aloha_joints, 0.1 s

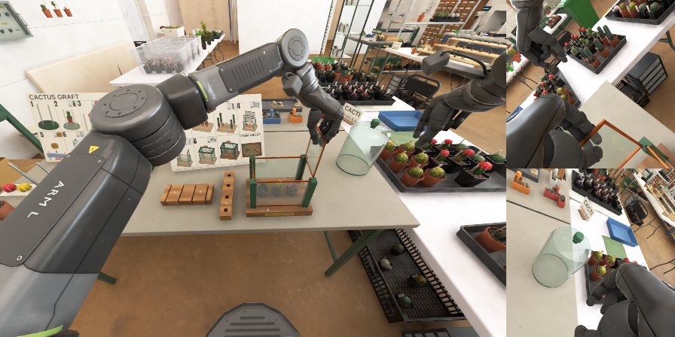R joints 146 72 -119 108 78 -87 60, 460 -420 300, 0 0 -100, 88 -48 0, 16, tips 15 25 124, 15 69 126, 6 43 74, -10 40 66, -22 39 60. L joints 108 -7 -86 48 127 -72 -48, 490 -188 273, 1 -6 -100, 20 98 -5, 0, tips 15 -39 124, 21 -55 125, 4 -52 125, -13 -49 122, -27 -50 109. Torso joints 262. Base. Head -1 40. Camera 110 -5 536, 72 -1 -69, -1 -100 0
[1.889, -0.128, -1.503, 0.832, 2.221, -1.252, -0.833, 0.00, 0.015, -0.039, 0.124, 0.021, -0.055, 0.125, 0.004, -0.052, 0.125, -0.013, -0.049, 0.122, -0.027, -0.050, 0.109, 2.542, 1.253, -2.069, 1.878, 1.361, -1.527, 1.042, 0.16, 0.015, 0.025, 0.124, 0.015, 0.069, 0.126, 0.006, 0.043, 0.074, -0.010, 0.040, 0.066, -0.022, 0.039, 0.060, 0.262, 0.000, 0.000, 0.000, -0.012, 0.700]

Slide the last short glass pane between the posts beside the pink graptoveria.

[1.883, -0.120, -1.508, 0.852, 2.209, -1.233, -0.822, 0.01, 0.015, -0.049, 0.121, 0.021, -0.049, 0.123, 0.005, -0.049, 0.124, -0.012, -0.047, 0.121, -0.027, -0.050, 0.109, 2.542, 1.252, -2.069, 1.878, 1.361, -1.527, 1.042, 0.17, 0.015, 0.025, 0.124, 0.015, 0.068, 0.126, 0.006, 0.043, 0.074, -0.010, 0.040, 0.066, -0.021, 0.039, 0.060, 0.262, 0.000, 0.000, 0.000, -0.013, 0.700]
